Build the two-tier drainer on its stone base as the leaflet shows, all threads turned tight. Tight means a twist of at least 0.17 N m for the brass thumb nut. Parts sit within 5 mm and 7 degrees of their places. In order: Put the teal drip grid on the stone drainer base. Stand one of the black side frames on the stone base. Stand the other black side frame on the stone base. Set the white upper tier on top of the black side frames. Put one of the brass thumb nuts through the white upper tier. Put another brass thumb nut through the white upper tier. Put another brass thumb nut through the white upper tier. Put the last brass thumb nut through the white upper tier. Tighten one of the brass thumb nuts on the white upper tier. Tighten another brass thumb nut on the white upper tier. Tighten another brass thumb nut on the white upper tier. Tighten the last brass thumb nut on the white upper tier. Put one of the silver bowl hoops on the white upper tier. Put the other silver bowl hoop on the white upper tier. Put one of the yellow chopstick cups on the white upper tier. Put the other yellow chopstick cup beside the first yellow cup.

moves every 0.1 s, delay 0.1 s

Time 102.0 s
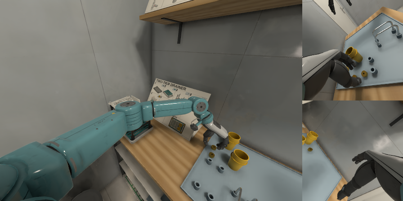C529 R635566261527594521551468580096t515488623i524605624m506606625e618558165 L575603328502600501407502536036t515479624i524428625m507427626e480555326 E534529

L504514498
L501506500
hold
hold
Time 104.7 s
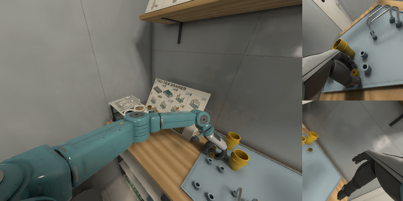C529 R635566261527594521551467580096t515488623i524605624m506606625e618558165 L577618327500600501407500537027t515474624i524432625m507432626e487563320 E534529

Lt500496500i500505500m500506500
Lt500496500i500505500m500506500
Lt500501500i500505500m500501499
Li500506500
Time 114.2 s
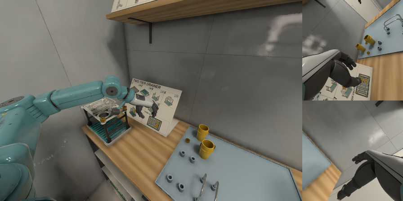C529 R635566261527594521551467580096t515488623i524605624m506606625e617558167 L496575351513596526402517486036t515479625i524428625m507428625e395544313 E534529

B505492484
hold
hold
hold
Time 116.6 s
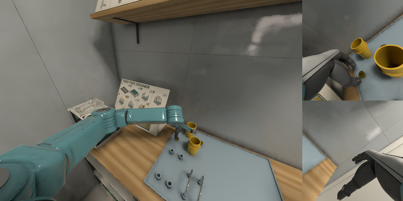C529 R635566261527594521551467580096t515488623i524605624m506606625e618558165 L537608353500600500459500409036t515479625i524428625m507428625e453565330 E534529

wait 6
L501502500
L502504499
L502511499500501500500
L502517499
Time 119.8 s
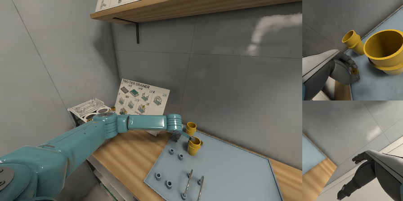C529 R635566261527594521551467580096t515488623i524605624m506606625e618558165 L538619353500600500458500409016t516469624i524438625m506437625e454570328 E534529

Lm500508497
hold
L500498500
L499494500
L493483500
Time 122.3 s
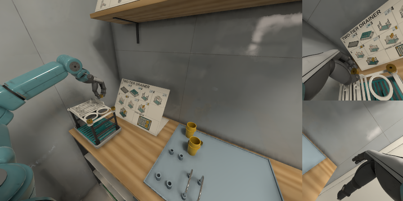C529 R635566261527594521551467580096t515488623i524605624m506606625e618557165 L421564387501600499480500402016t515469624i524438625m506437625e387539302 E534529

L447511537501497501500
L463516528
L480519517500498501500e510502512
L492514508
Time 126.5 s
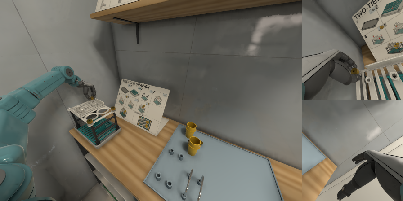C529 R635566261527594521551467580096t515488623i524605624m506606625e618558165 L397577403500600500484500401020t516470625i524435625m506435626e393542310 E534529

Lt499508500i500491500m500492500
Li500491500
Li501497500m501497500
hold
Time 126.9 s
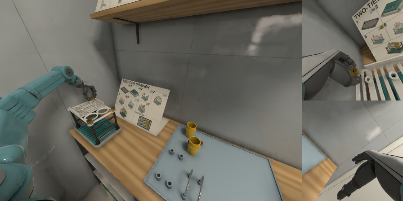C529 R635566261527594521551467580096t515488623i524605624m506606625e618558165 L397577403500600500484500401035t515477625i523427626m506428626e393542310 E534529

hold
hold
Li500501500
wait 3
L500498500
L501495500
L505486498501500500500
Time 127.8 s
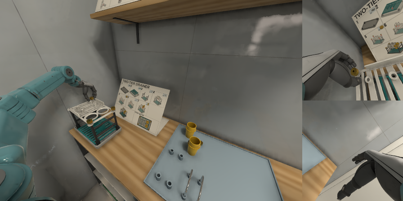C529 R635566261527594521551467580096t515488623i524605624m506606625e618558165 L397577403500600500484500401036t515479625i524428626m507427626e393542310 E534529

L514479495503501501500
L532477488506501502500
L550481482508502502500
L563488477510503501500
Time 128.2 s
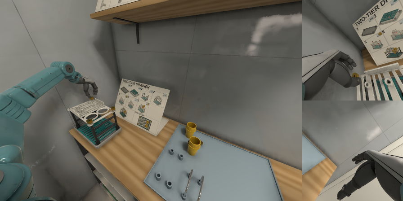C529 R635566261527594521551467580096t515488623i524605624m506606625e618558164 L404570401499600505483505401036t515479625i524428626m507427626e391541307 E534529

L569494474510504500500
L572498473510504500500
L572499474509503499500
L572500474508504497500
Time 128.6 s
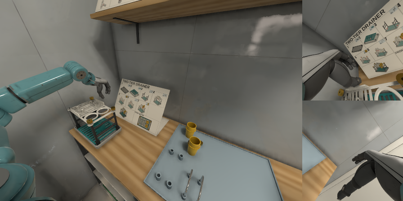C529 R635566261527594521551467580096t515488623i524605624m506606625e618558165 L432566392497598520479519404036t515479625i524428626m507427626e386539301 E534529

L571502474507504495500
L571503474506504495500
L571504475504504495500e527513530
L570505476502504495500e534514533
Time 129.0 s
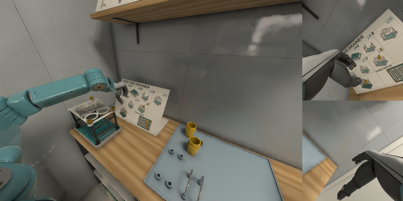C529 R635566261527594521551467580096t515488623i524605624m506606625e618558165 L462566381503595531475531408036t515479625i524428626m507427626e392542308 E534529

L570505476500504494500e542514534
L570508476498504495500e547516533
L570508477497504496500e554515531
L570510477496504497500e560514527
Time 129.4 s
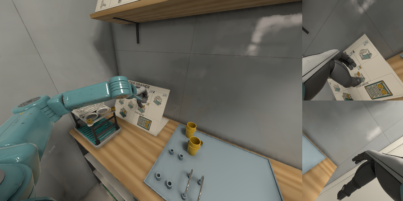C529 R635566261527594521551467580096t515488623i524605624m506606625e618558165 L492569371512594531473533410036t515479625i524428626m507427626e409548322 E534529

L570512477495504498500e563513522
L569514477494504499500e565511516
L569516477493504501500e568508509
L569518477492503503500e570506503
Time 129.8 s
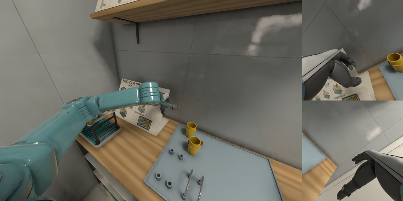C529 R635566261527594521551468580096t515488623i524605624m506606625e618558165 L522574361516596523468528409036t515479625i524428626m507427626e435554332 E534529

L568522478492503504500e569506496
L567528479492504505500e567507490
L563533480492504506500e563505484
L554542483493503507500
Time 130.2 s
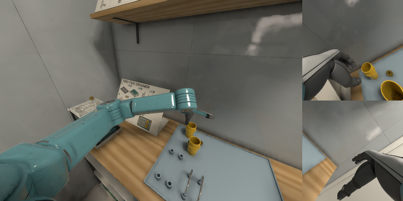C529 R635566261527594521551468580096t515488623i524605624m506606625e618558165 L551583351511599511463514408036t515479625i524428626m507427626e465556331 E534529

L542548487494503507500
L526546492495502505500
L513538496497502503500
L504524499
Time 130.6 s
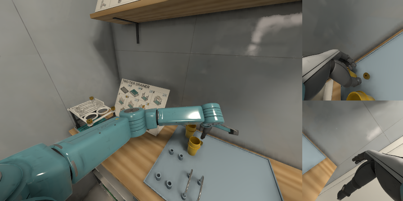C529 R635566261527594521551467580096t515488623i524605624m506606625e618558165 L568600345502600502459502409036t515479625i524428626m507427626e485561322 E534529

L500511500
L500503501
hold
hold
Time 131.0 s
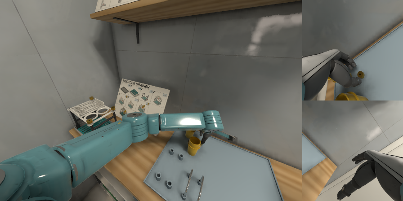C529 R635566261527594521551467580096t515488623i524605624m506606625e618558165 L570608344500600500458500409036t515479625i524428626m507427626e486564320 E534529

hold
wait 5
L500502501
L500504502500499501500
L500510502
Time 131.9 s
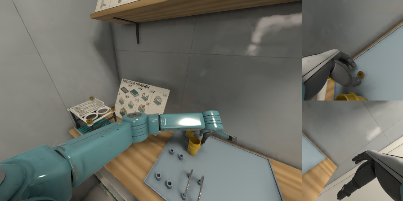C529 R635566261527594521551467580096t515488623i524605624m506606625e618558165 L570609345500600500458500409036t515479625i524428626m507427626e486564320 E534529

L501516501
L501519500
L501518500
L500514500
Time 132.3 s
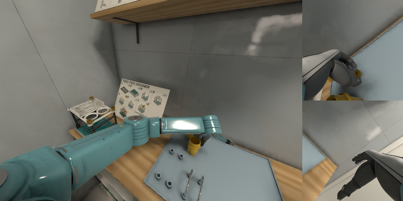C529 R635566261527594521551467580096t515488623i524605624m506606625e618558165 L570615345499600500459500409036t515479625i524428626m507427626e487566319 E534529

L500508500
hold
L500501500
hold
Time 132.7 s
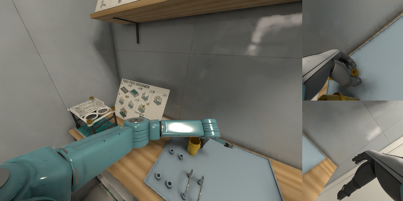C529 R635566261527594521551467580096t515488623i524605624m506606625e618558165 L570618345499600500459500409036t515479625i524428626m507427626e487568318 E534529

hold
Lt500497500i500503500m500503500
Lt500494500i500506500m500506500
hold
Lt500495500i500506500m500506500
Lt500495500i500506500m500506500
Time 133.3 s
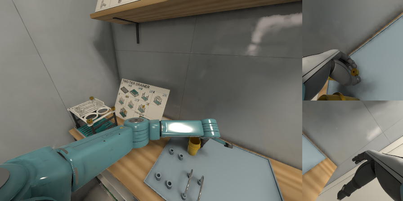C529 R635566261527594521551467580096t515488623i524605624m506606625e618558165 L570618345499600500459500409027t515475625i524433626m507432626e487568318 E534529

Lt500495500i500506500m500506500
Lt500495500i500506500m500506500
Lt500499499i500502499m500502499
Lt500493498i499503499m499503498
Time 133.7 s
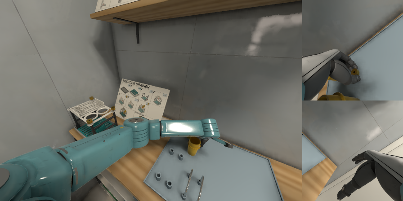C529 R635566261527594521551467580096t515488623i524605624m506606625e618558165 L570618345499600500459500409019t515472625i524438626m507437626e487568318 E534529

Lt501486496i499505498m499505497
Lt501482495i498507498m499507497
hold
Li498508497m500508497
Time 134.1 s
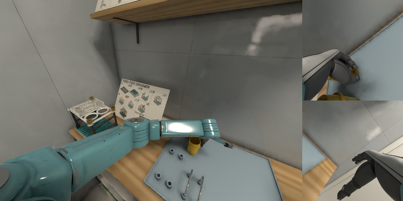C529 R635566261527594521551467580096t515488623i524605624m506606625e618558165 L570618345499600500459500409016t515470624i524439625m506438625e487568318 E534529

hold
hold
L500498500
L500495500
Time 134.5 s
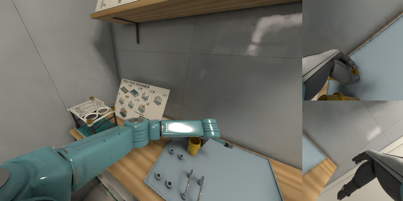C529 R635566261527594521551467580096t515488623i524605624m506606625e618558165 L570618345499600500459500409016t515470624i524439625m506438625e487568318 E534529

L499485501e499490504
L499473502500499500500e500484506
L498456503499497500500e501478507
L497444504499495500500e503473507
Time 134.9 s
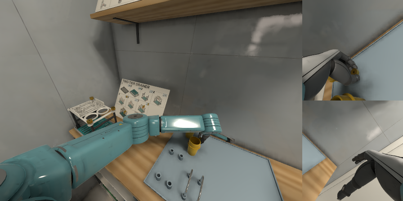C529 R635566261527594521551467580096t515488623i524605624m506606625e618558165 L570610346499600500460500409016t515470624i524439625m506438625e486565320 E534529

L496436507500494500500e504468506
L495434509500494500500e505465504
L493434511500495500500e504464502
L491436514500495500500e503464500
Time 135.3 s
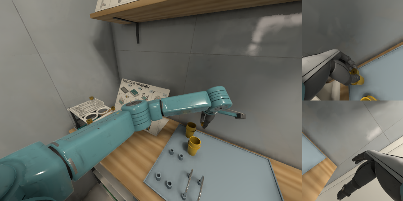C529 R635566261527594521551467580096t515488623i524605624m506606625e618558165 L568583349500600500467500405016t515470624i524439625m506438625e488552322 E534529

L488445517500495500500e502468500
L488457519500495501500e499474499
L491474515
L496488508
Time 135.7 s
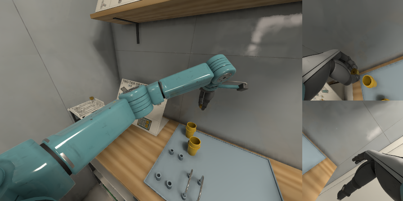C529 R635566261527594521551468580096t515488623i524605624m506606625e618558164 L563562356500600499474499403016t515470624i524439625m506438625e488539322 E534529

L498496503500499500500
hold
hold
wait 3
L500501500
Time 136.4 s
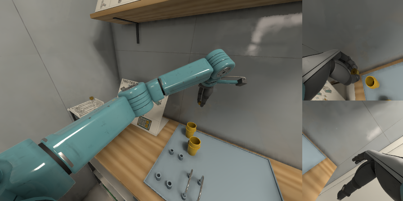C529 R635566261527594521551467580096t515488623i524605624m506606625e618558165 L562560357499600499475499403016t515470624i524439625m506438625e488536322 E534529

hold
hold
hold
B500501503
B500502510
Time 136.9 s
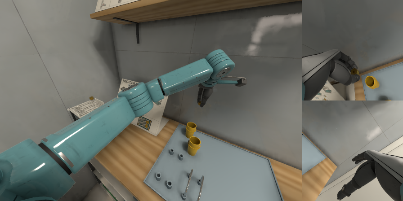C529 R635566261527594521551467580096t515488623i524605624m506606625e618558164 L562560357499600499475499403016t515470624i524439625m506438625e488537322 E534529

B500503521
L500500501 B501505532
B501507542
B501509551
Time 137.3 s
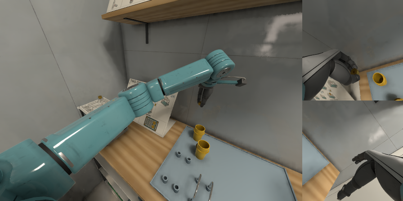C529 R635566261527594521551467580096t515488623i524605624m506606625e618558165 L562560357499600499475499403016t515470624i524439625m506438625e488537322 E534529

B501510560
B501511566
B501512571
B501513575
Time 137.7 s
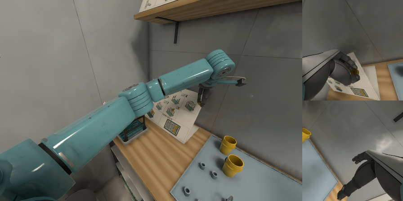C529 R635566261527594521551468580096t515488623i524605624m506606625e617558161 L562560357499600499475499403016t515470624i524439625m506438625e492536322 E534529

B500513578
B500513578
B501513577
B501513574
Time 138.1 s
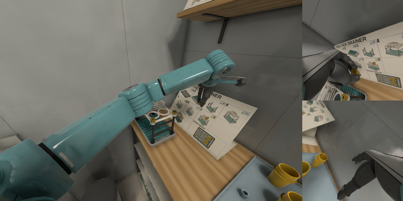C529 R635566261527594521551468580096t515488623i524605624m506606625e617558160 L563560358500600499475499403016t515470624i524439625m506438625e492537322 E534529

B501512570
B501510564
B501509557
Lt500484495 B501508549
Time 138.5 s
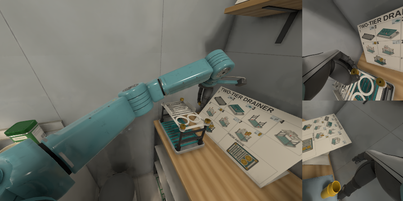C529 R635566261527594521551468580096t515488623i524605624m506606625e618558161 L563560357500600499475499403016t515470624i524439625m506438625e491536322 E534529

B501507540
B500505530
B500503519
L501499499501500500500 B500501508
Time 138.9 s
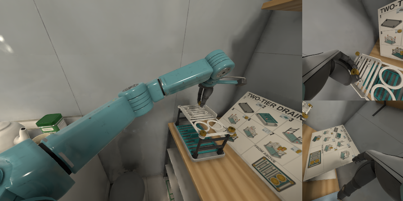C529 R635566261527594521551468580096t515488623i524605624m506606625e618558163 L563560357500600499475499403016t514470624i523439625m506438625e489536322 E534529

L501500499
hold
hold
hold
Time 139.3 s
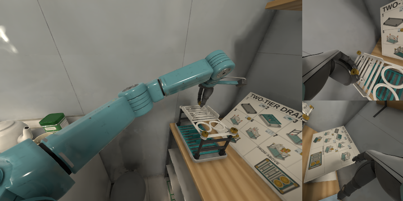C529 R635566261527594521551467580096t515488623i524605624m506606625e618558165 L563560357500600500475500403016t514470624i523439625m506438625e488537322 E534529

R497500503500499500500t500502501i500495501m500498500 L499501503500499500500
R491500507500498501500t500507501i500489501m500492500 L496502508500497500500
R477500518499495502500t500512501i500486501m500488500 L489507521500492500500
R463500530499491502500t500513501i500488500m500488500 L483512534500487500500
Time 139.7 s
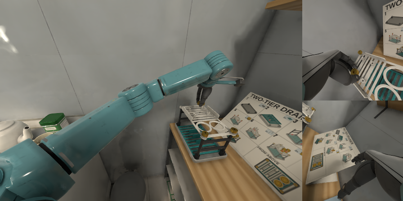C529 R633566263526594522549468581093t515491624i524597626m506602625e618559167 L561561360500600500478500402016t514470624i523439625m506438625e488537322 E534529

R451500540500489502500t500510501i500489500m500488500 L480517541500484500500
R445500543502487502500i500489500m500488500 L479520541500483500500
R443500544503486501500t500503498i500489500m500488500 L485519529500488500500
R443500544503487501500t500507499i500489500m500488500 L492517516501494500500
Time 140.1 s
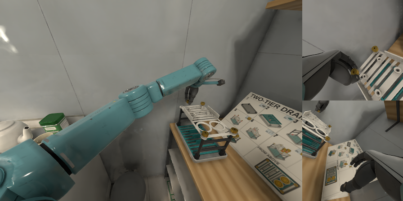C529 R611566280519595526535468588066t515503625i524583626m506586625e620568188 L553568376500600499501499400016t514470624i523439625m506438625e488538322 E534529

R443500545501487502500t500509500i500494500m500488500 L497511506501498500500
R443500546498487503500t500511500i500494500m500495500 L498506502
R444500546494487503500t500511500i500496500m500495500
R444500546490487504500t500510500m500497500
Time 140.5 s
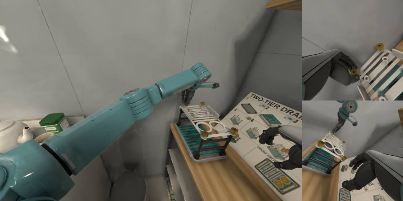C529 R587566299511595528519470594045t515514625i524574626m506575625e614572214 L552573379499600500504500400016t514470624i523439625m506438625e488540322 E534529

R445500547486487505500t500503499i500496499m500495499 L501500500
R448501544483488505500t501516497i499490498m500490497 Lt502484495i499507498
R460505534485490503500t500501500i500499500m500499500e473475541
R474509522489494502500t501513498i499496499m500496499e485478522
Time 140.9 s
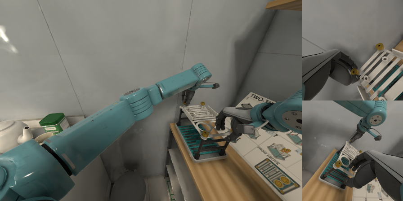C529 R564567317502600507503492600026t516525623i523566624m506567624e601565241 L552573379500600500504500400016t514470624i524439625m506438625e488540322 E534529

R489508510494497502500t499495501i500506501m500505502e496487508
R497505503e502494500
Re503499498
R501501500
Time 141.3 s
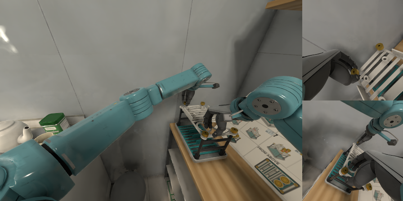C529 R559570321500600499499501600031t515524624i523570625m506571625e597558247 L552573379500600500504500400016t514470624i524439625m506438625e488540322 E534529

hold
hold
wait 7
L501499499
hold
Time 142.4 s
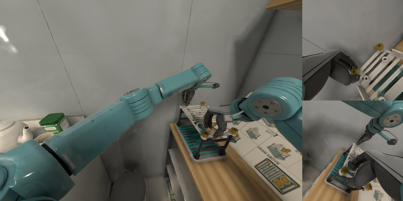C529 R559570321500600500499500600034t515522624i523571625m506571626e598558247 L552572379500600500504500400016t514470624i524439625m506438625e488540322 E534529

hold
hold
L498500501
L496499503
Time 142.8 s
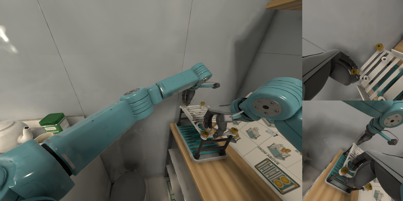C529 R559570321500600500499500600034t515522624i523571625m506571626e598558247 L552572379500600500504500400016t514470624i524439625m506438625e489540322 E534529

L493498505500499499500
L491498507t503485496i499508498
L492499506
L495499504
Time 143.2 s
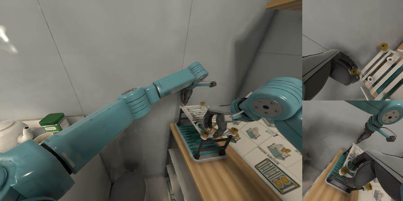C529 R559570321500600500499500600034t515522624i523571625m506571626e598558247 L549572381500600500505500400016t515470624i524439626m506438625e486541324 E534529

L498499501
hold
hold
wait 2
R499500502e501496500 L500502500
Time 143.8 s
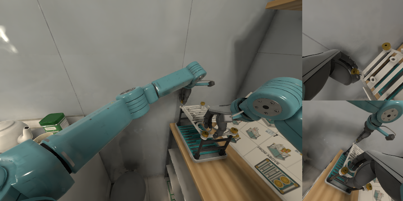C529 R559570321500600500499500600034t515522624i523571625m506571626e598558247 L548571381500600500505500400016t516470624i524439626m506438625e485541324 E534529

R497500504e501493501 L499504500
R494501506e499492503 L499508500t500484495i498508497
R492502507500500499500e497493504 L499510501500500501500
R494505506 L499509501
